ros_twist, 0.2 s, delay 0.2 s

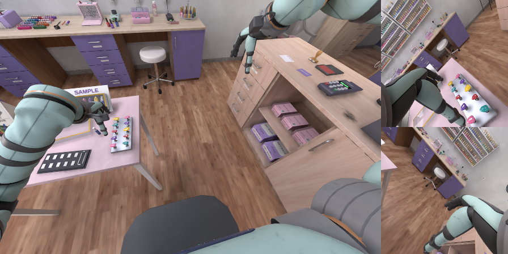R 500 -267 322, 0 0 -100, 100 0 0, 81, tips 13 -10 103, 18 89 104, 3 90 105. L 486 200 151, 0 0 -100, -100 -3 0, 61, tips 13 11 103, 13 -89 104, 5 -37 62. Base. Camera 151 -19 528, 55 -16 -82, -23 -97 4

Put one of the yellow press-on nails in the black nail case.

right_twist: {linear: {x: 0.000, y: 0.000, z: 0.000}, angular: {x: 0.00, y: 0.00, z: 0.00}}
right_gripper: {position: 0.081}
right_thumb: {thumb_x: 0.000, thumb_y: 0.000, thumb_z: 0.000}
right_index: {index_x: 0.000, index_y: 0.000, index_z: 0.000}
right_middle: {middle_x: 0.000, middle_y: 0.000, middle_z: 0.000}
left_twist: {linear: {x: 0.103, y: 0.022, z: -0.072}, angular: {x: 0.00, y: 0.00, z: -0.05}}
left_gripper: {position: 0.054}
left_thumb: {thumb_x: 0.000, thumb_y: -0.029, thumb_z: 0.005}
left_index: {index_x: -0.004, index_y: 0.031, index_z: 0.003}
left_middle: {middle_x: 0.000, middle_y: 0.000, middle_z: 0.000}
cmd_vel: {linear: {x: 0.000, y: 0.000}, angular: {z: 0.00}}
